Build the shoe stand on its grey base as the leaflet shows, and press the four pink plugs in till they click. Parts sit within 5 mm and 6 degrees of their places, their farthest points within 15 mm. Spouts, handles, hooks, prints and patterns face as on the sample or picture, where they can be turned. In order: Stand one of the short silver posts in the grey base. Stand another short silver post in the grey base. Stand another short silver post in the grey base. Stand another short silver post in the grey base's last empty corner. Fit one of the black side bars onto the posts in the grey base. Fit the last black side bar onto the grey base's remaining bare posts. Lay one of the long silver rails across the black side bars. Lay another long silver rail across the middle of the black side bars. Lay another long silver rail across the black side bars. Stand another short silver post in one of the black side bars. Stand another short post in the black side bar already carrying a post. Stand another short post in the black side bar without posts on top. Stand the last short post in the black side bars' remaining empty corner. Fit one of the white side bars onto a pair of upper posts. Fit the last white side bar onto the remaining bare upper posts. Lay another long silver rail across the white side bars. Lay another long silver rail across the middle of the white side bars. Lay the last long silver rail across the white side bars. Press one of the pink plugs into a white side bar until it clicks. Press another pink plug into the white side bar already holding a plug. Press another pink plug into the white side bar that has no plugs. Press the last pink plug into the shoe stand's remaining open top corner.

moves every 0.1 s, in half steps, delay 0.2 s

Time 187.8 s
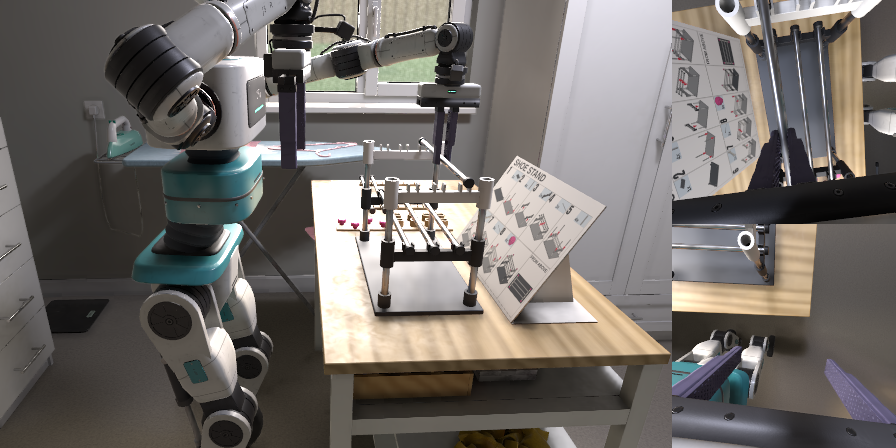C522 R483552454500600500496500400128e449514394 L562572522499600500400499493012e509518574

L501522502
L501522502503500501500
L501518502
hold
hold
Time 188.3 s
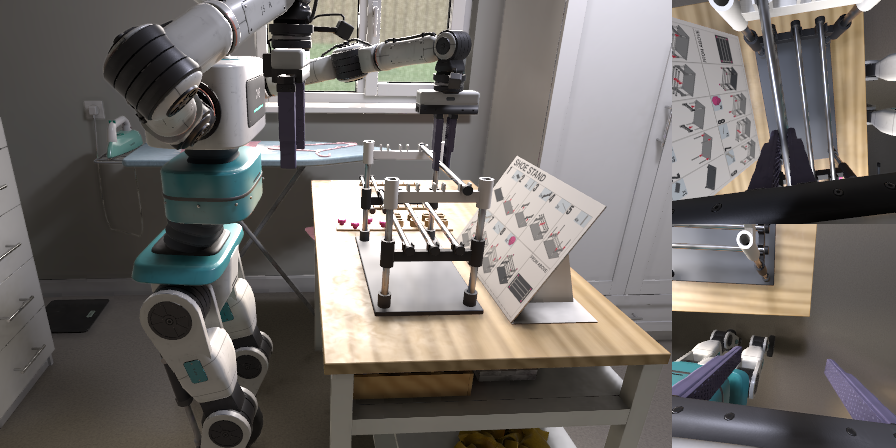C522 R482552454500600500496500400128e449513394 L562574522500600500400500493012e510519575

L500508500
L500502500500500500522
L500500500
hold
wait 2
L500498500
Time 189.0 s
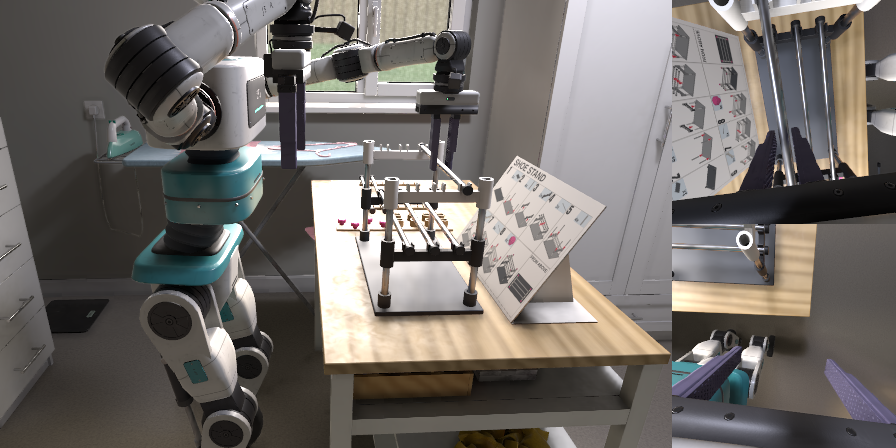C522 R483552454500600500496500400128e449514394 L562574522500600500400500493034e510519575

L500494500
L500474500
L499452507
L494446537e495466530
L490454571e497468572
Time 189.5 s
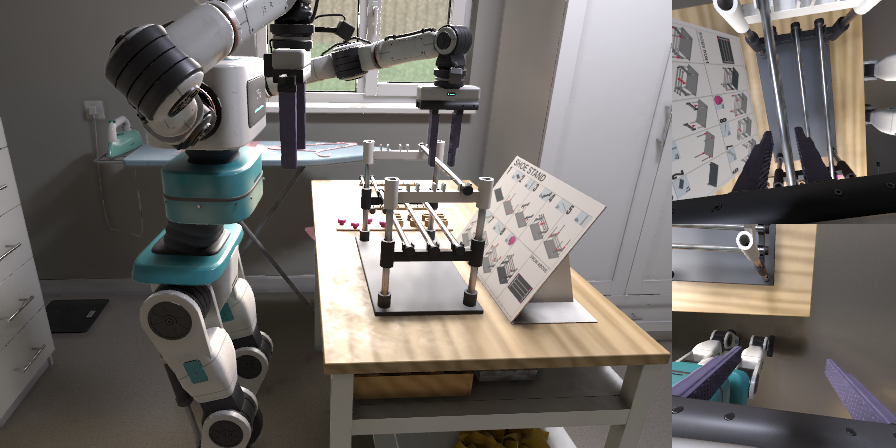C522 R483552454500600500496500400128e449513394 L562569523500600500400500494034e509516574

L487468594e498480596
L485482601501502502497e492490601
L483488602
L483488600
L483492602
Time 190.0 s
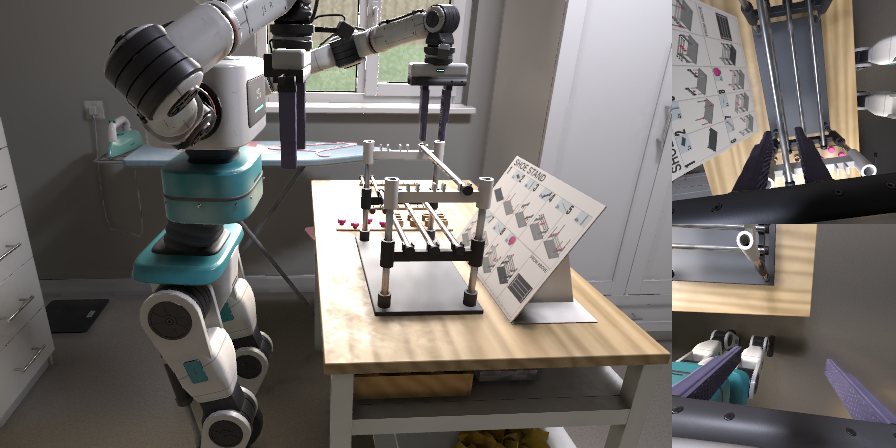C522 R483552454500600500496500400128e448514394 L558560548500600500400500494034e507511600

L484500604
L485514601e469510582
L486526597e466514576
L486540592e465526573
L486552588e466532566
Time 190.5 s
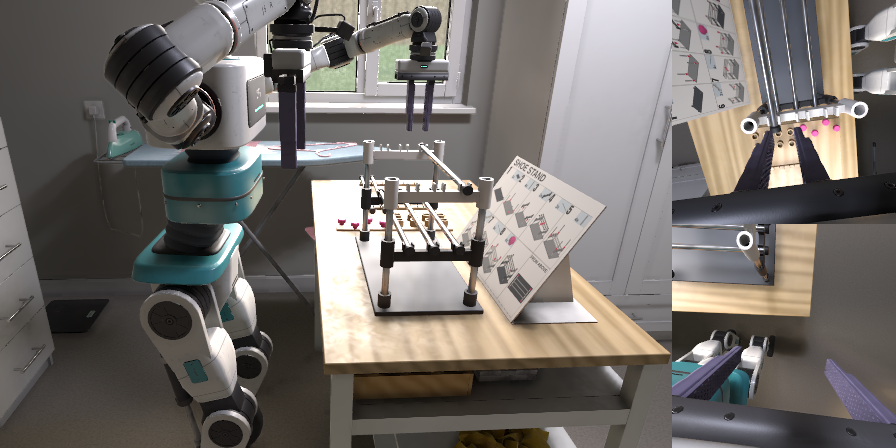C522 R483552454500600500496500400128e448513394 L554562576500600500400500494031e499514624

L487554585e462528561
L487556585
L487558585
L487558585500502500500
L487558585
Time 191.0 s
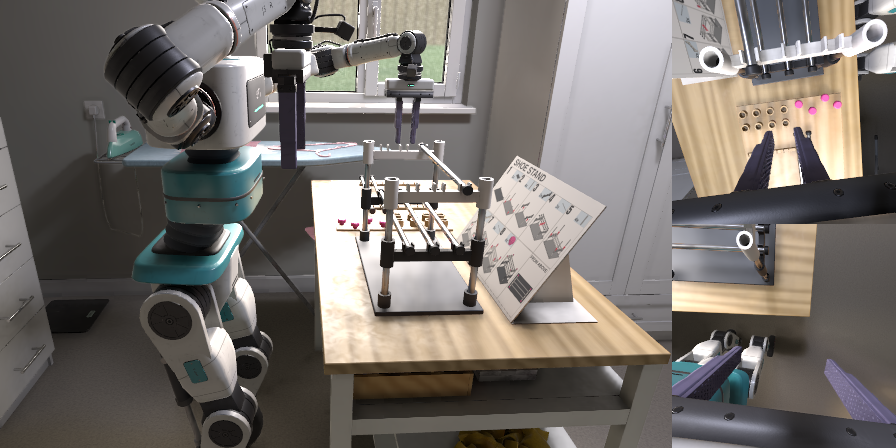C522 R483552454500600500496500400128e448514394 L550577600500600500400500494031e489523641

L487558585
L487556585
L487556585
L487558585e463518526
L487558583e462512522
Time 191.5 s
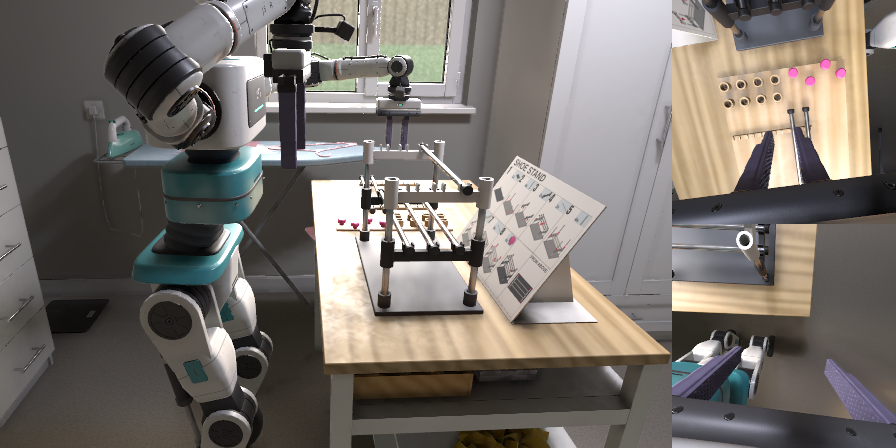C522 R483552454500600500496500400128e448513394 L547594624500600500400500495031e477531651

L487558583
L487556585
L487556585
L487558585
L488556583
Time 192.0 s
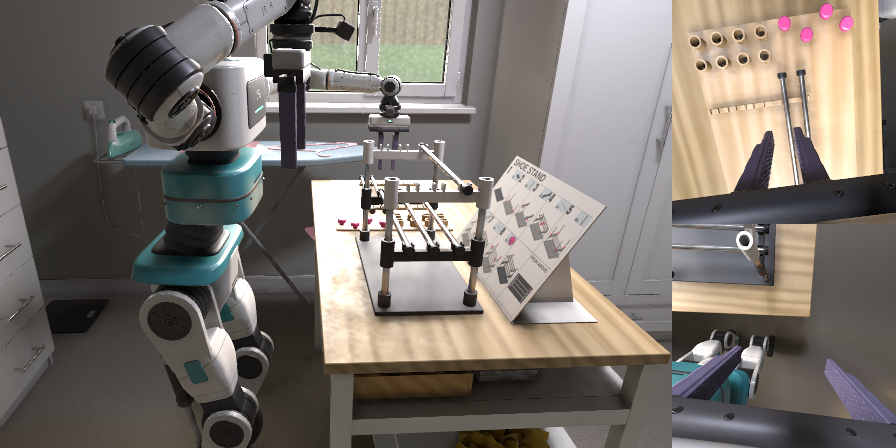C522 R483552454500600500496500400128e449514394 L543610648500600500400500495031e469536656

L491552577
L491540562
L492528544
L496514523
hold
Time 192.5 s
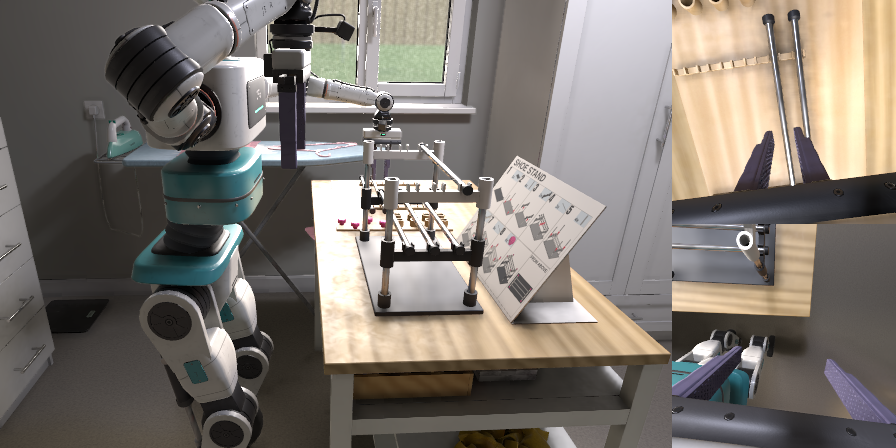C522 R483552454500600500496500400128e449514394 L540623667500600500400500495031e467540657

L502500499
hold
L500504500
L501518497500502500500
L501534497
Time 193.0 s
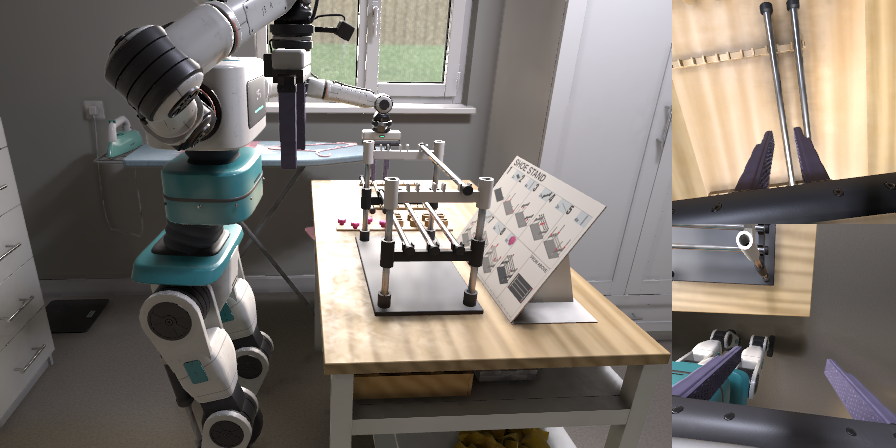C522 R483552454500600500496500400128e449514394 L540624668500600500400500495031e467540657

L501546497e508508494
L499552498e510510494
L500544500e510510494
L501532502499500498469
L502516499
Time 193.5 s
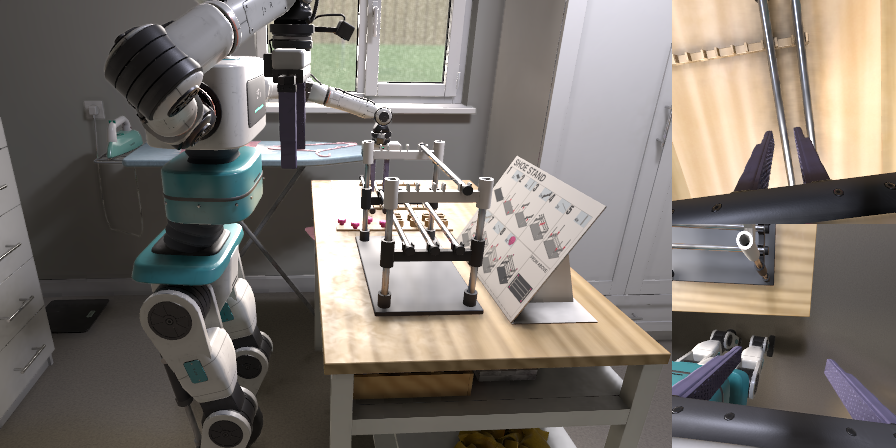C522 R483552454500600500496500400128e449514394 L540635667500600500400500496031e470543655

L500506500500500500500
hold
hold
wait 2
L500474500
L499444498
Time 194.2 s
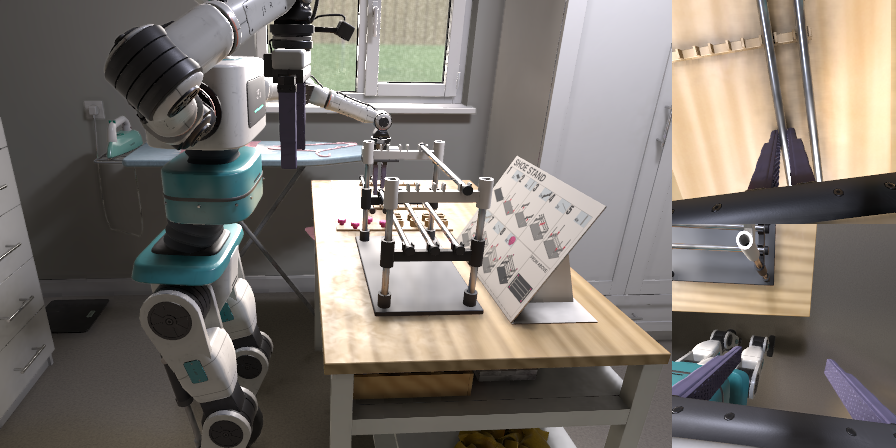C522 R483552454500600500496500400128e449514394 L540638667500600500400500496012e471544655

L501422482
L502410467
L503408454
L503412443
L503416438
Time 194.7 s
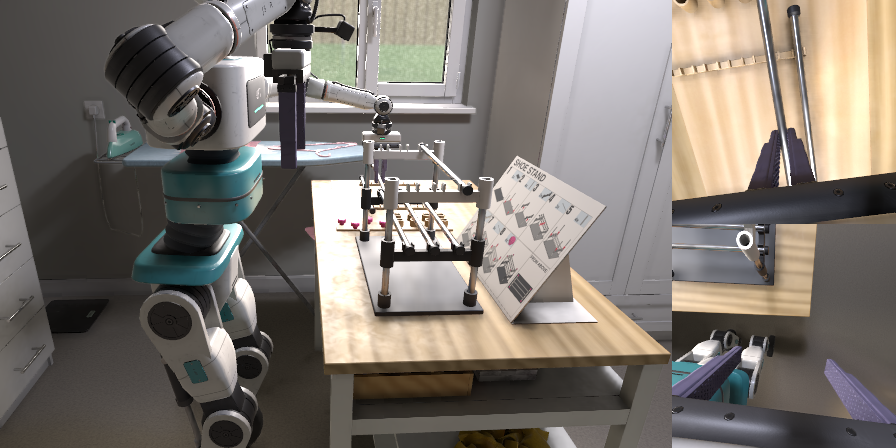C522 R483552454500600500496500400128e449514394 L541619662501600500400501496012e466538657

L505416438e507472495
L505414438
L503414438
L503416438
L505414438
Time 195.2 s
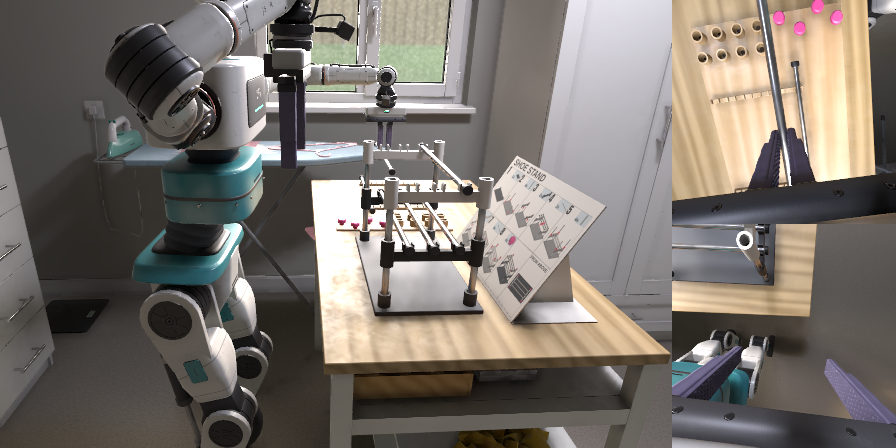C522 R483552454500600500496500400128e449513394 L542595645501600500400501496012e467532657

L505414438
L504416436
L502422432
L504430425e534464471
L506450413500498500500e537466468
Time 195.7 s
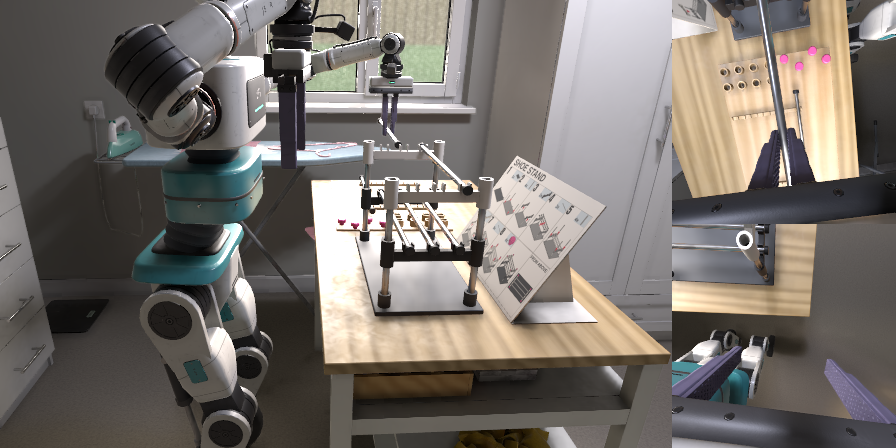C522 R483552454500600500496500400128e449513394 L542571627500600500400500496012e475524651

L506468403e539474464
L506484398e542480461
L507494396e545484456
L507500396e542486455
L506502394e542486450
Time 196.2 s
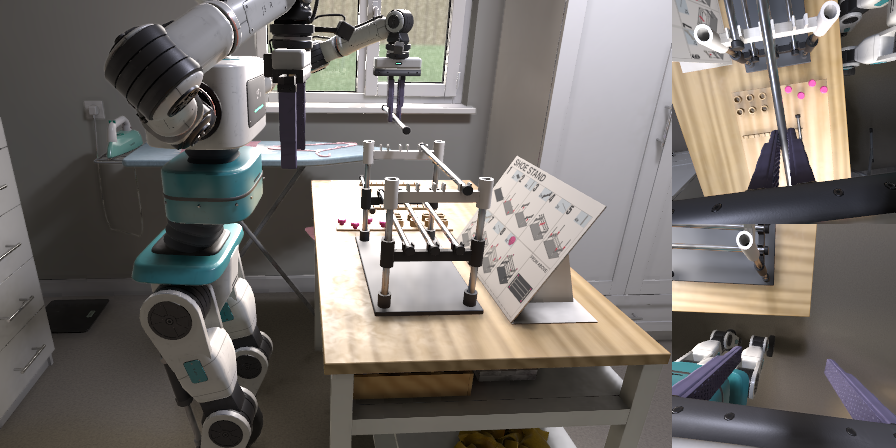C522 R483552454500600500496500400128e449513394 L544561602500600501400500495012e487517641

L506500394e544486443
L506500394e541486438
L507500396e540488434
L507500396e538488428
L507502396e534490425
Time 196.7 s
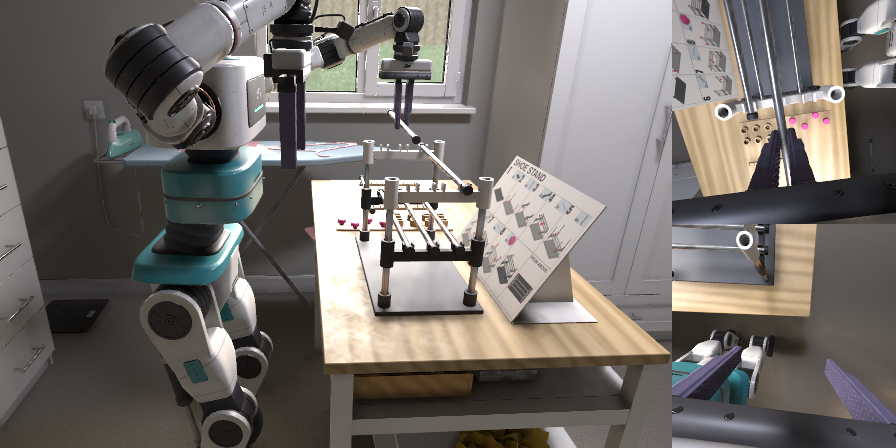C522 R483552454500600500496500400128e449513394 L545561572500600501400500495012e499513624

L507504396e530492421
L507508396498498501500e527496418
L505514396e523500415
L506518398e517502415
L505518407
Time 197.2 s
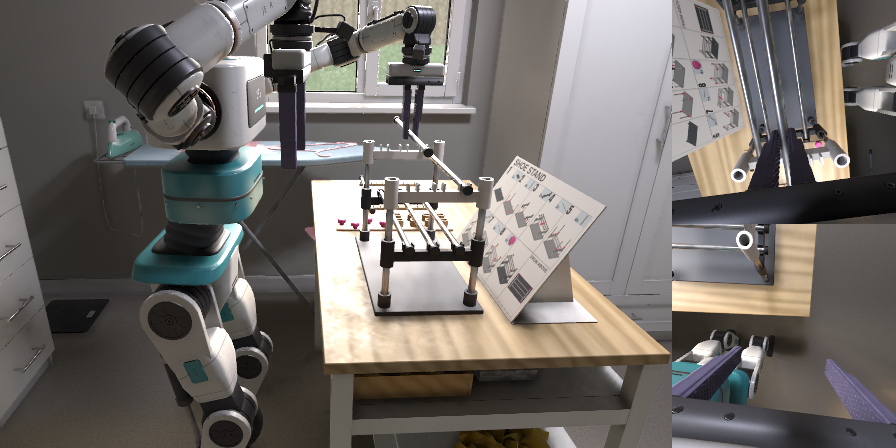C522 R483552454500600500496500400128e449513394 L547562542499600500400499494012e507511600

L504514425499500498500
L504510446
L502506473
L501502493
L500500500
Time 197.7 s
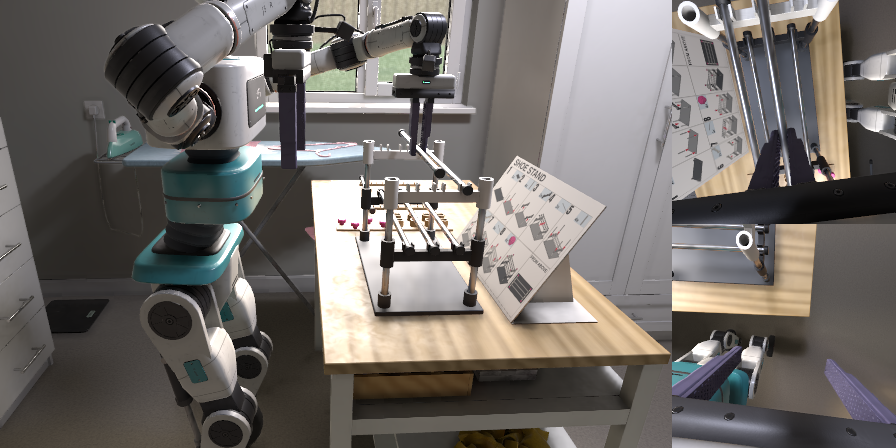C522 R483552454500600500496500400128e449513394 L548566522500600500400500494012e509513584

hold
L500502500
L503512501
L505522502
L503524501500498500500
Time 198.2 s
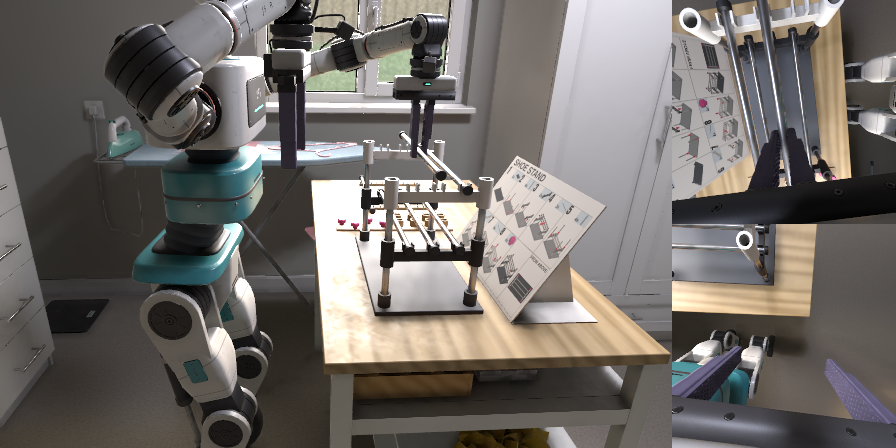C522 R483552454500600500496500400128e449513394 L548568521500600500400500494012e509514584

L500522500
L500520500
L501520502
L499526503
L499528503
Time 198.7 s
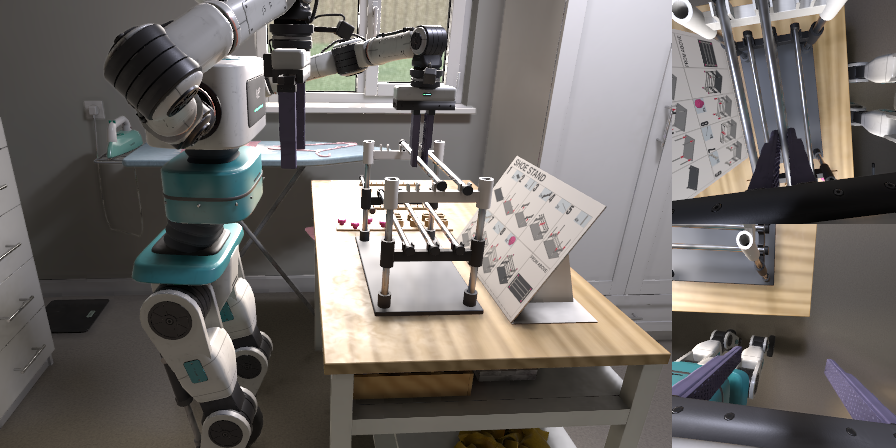C522 R483552454500600500496500400128e448513394 L549573521500600500400500493012e510516585

hold
L499518503
hold
hold
hold
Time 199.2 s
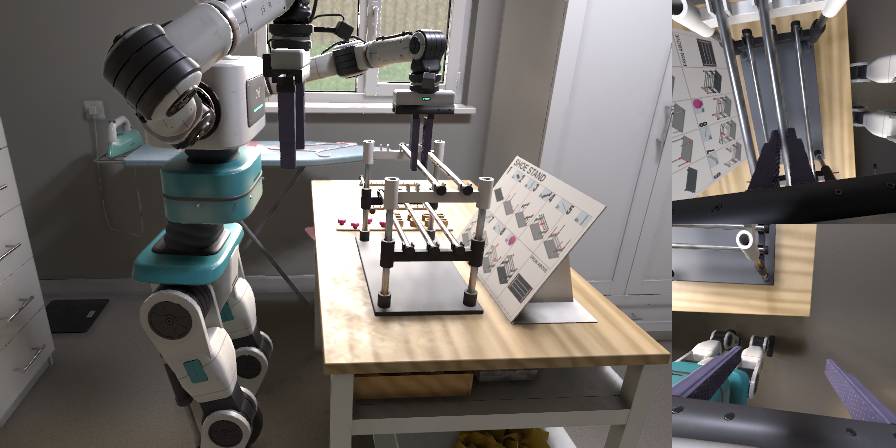C522 R482552454500600500496500400128e448513394 L549574521501600500400501493012e510517586

hold
hold
hold
hold
L500516500
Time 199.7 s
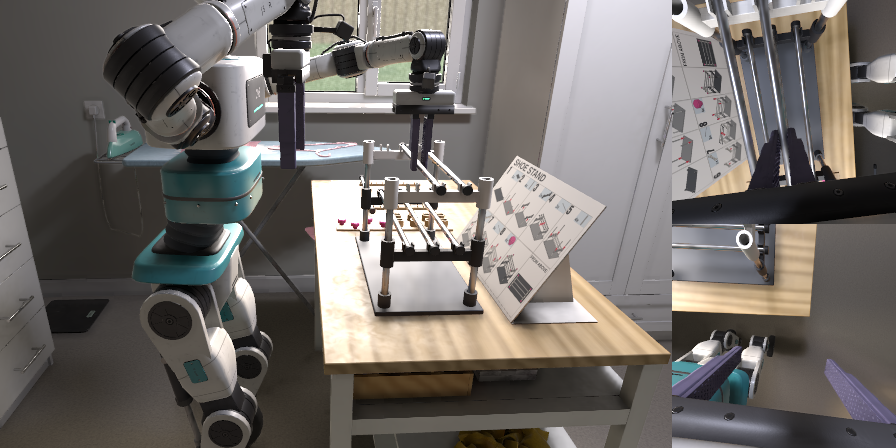C522 R482552454500600500496500400128e448513394 L549574521501600500400501493012e510517586

L500508500
L498502501501500502522
L498500501
Le497492499
hold
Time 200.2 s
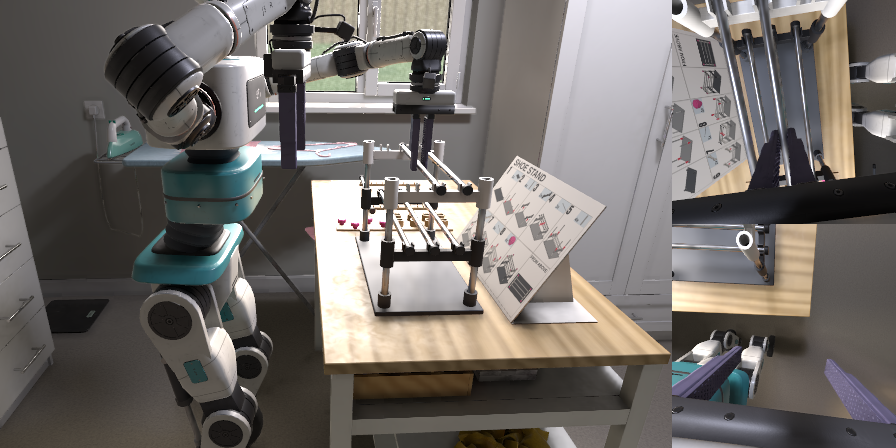C522 R483552454500600500496500400128e449513394 L549574522500600500400500493020e510517585

L500494500
L500474500
L500452506
L495448536
L491456573
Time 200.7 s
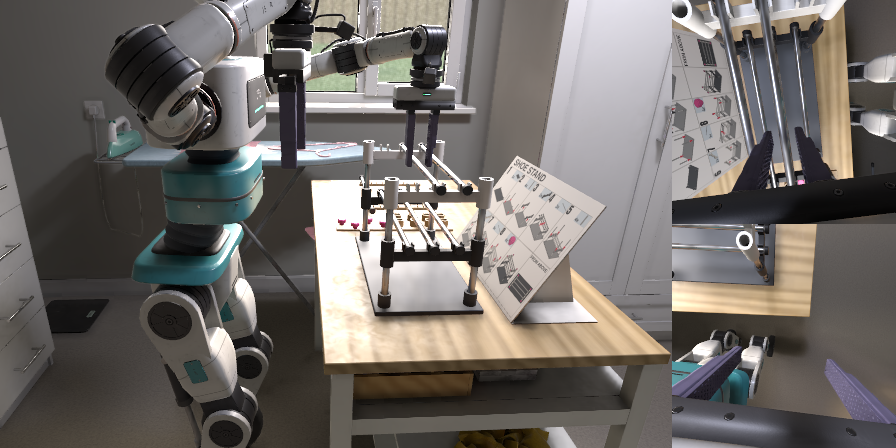C522 R483552454500600500496500400128e449513394 L549569522500600500400500493034e509514585

L488472593e486484588
L487486600500502500500
L485492601
L485494601
L486496603e469506582
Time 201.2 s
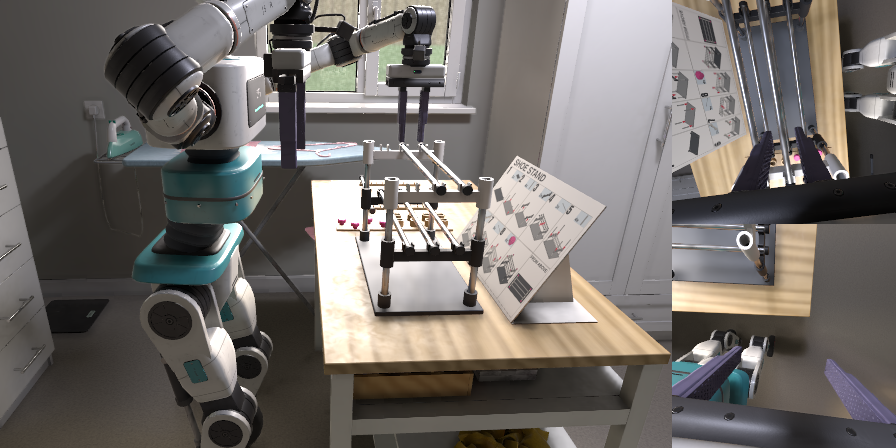C522 R483552454500600500496500400128e448513394 L545561547501600500400501494034e505511608

L486502603e464506580
L485510601
L486520599
L487534594
L490546591
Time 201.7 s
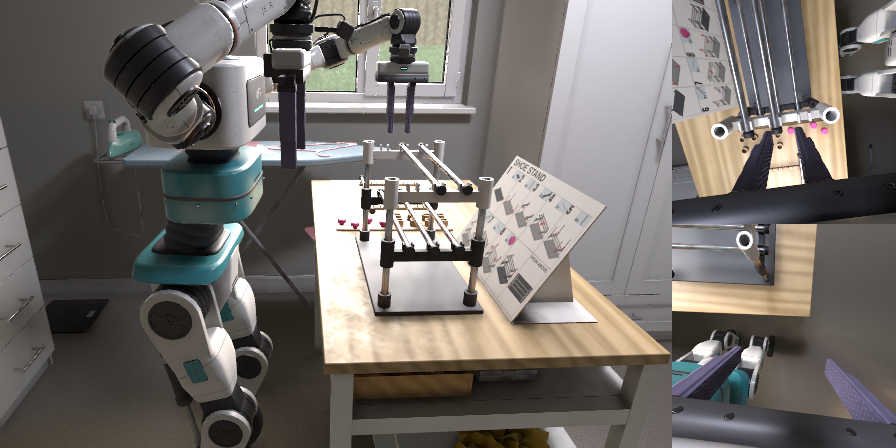C522 R483552454500600500496500400128e448513394 L542563575501600500400501494034e495516631

L489554589e454532558
L488556587e452528552
L489556584e449528549
L489558584
L488558583
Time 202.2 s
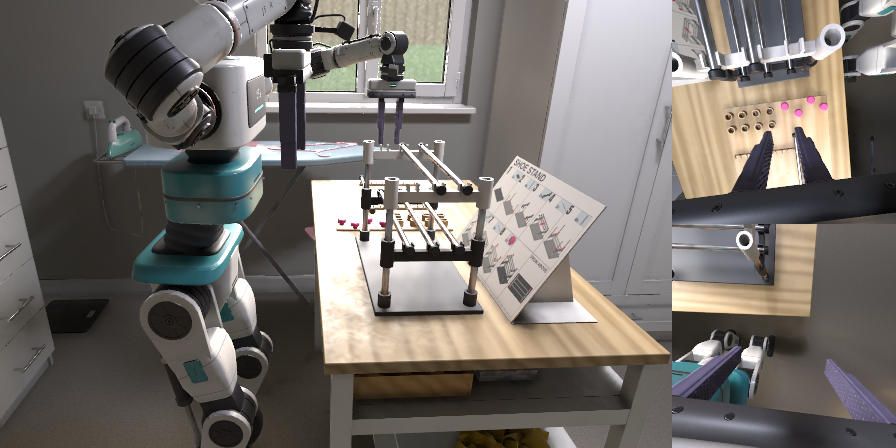C522 R483552454500600500496500400128e448514394 L538578600500600500400500494034e481524647

L489556584
L489558584502502499500
L489558584
L489558584500500500500
L489558584
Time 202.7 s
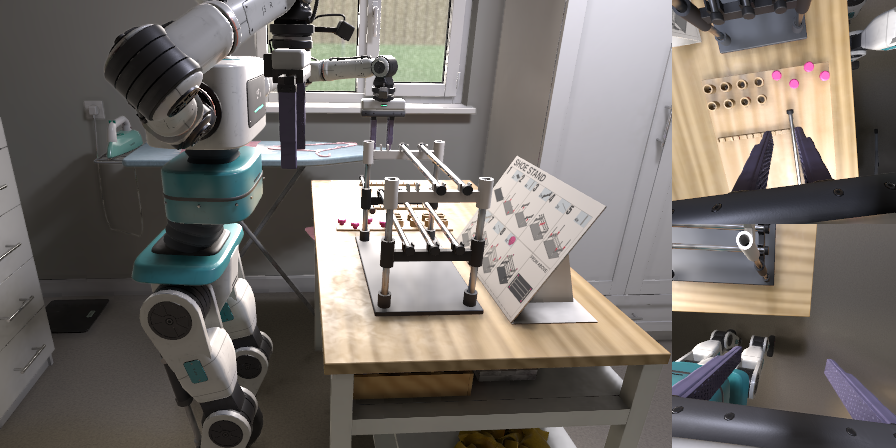C522 R483552454500600500496500400128e448514394 L535594624500600500400500495034e468533656

L489556584
L489556584
L489558584
L489558584
L488556583
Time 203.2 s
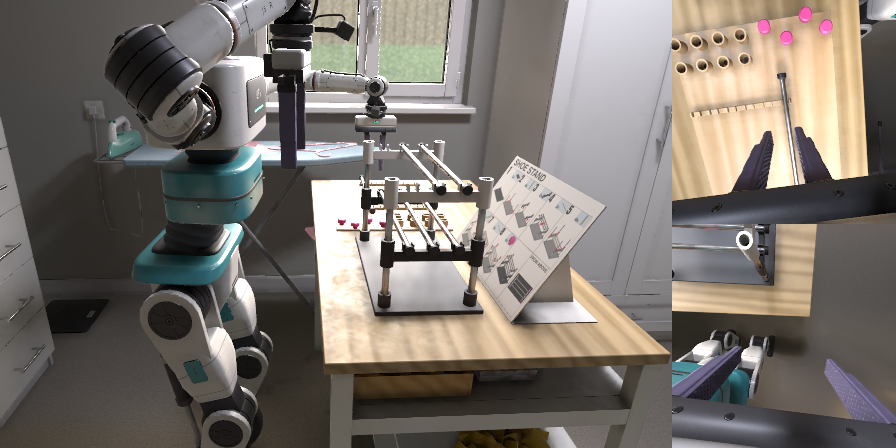C522 R483552454500600500496500400128e448514394 L532611647500600500400500495034e458537660

L489552578
L493540561502502499500
L496528543e501498502
L498514520
L500504506
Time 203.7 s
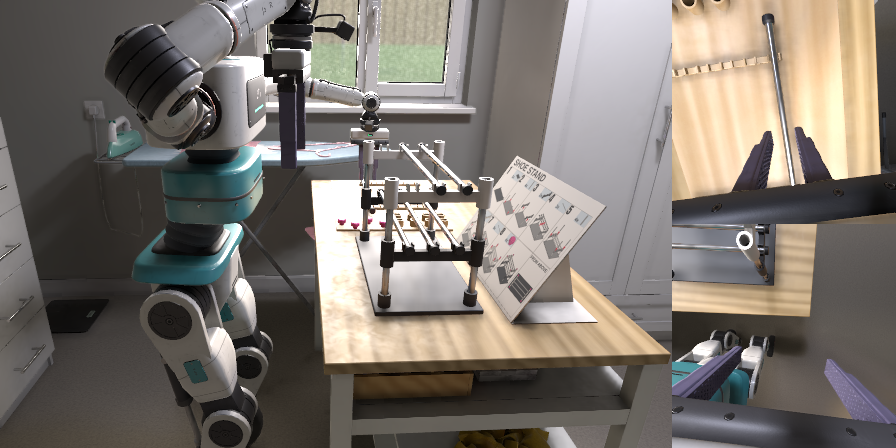C522 R483552454500600500496500400128e448513394 L530623666500600500400500496034e457539661

hold
hold
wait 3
L501498497
hold
hold
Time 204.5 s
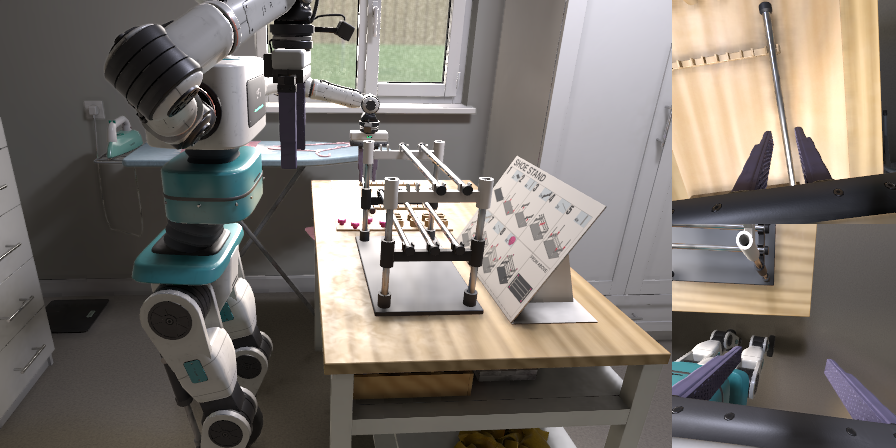C522 R483552454500600500496500400128e449513394 L530624667500600500400500496034e457539661

hold
L500518500
L498538501
L498548501
L500550500
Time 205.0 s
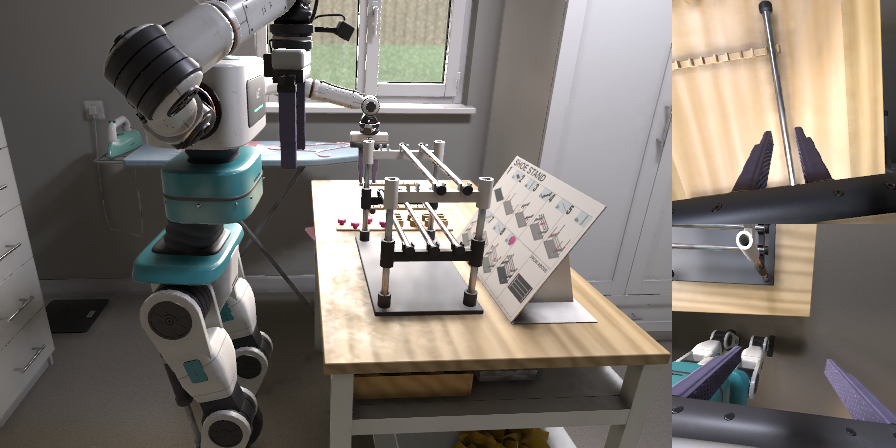C522 R483552454500600500496500400128e448513394 L530628667500600500400500496034e458540661

L500542500
L500530500498500501466
L500516500
L500506500
hold
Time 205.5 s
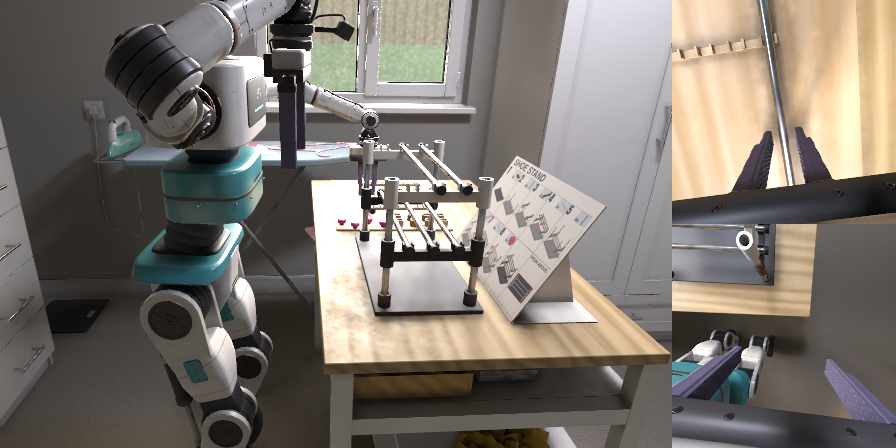C522 R483552454500600500496500400128e448513394 L530637667500600499400500496034e461542659

L500500500
hold
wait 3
L500474500
L499444498
L500422485
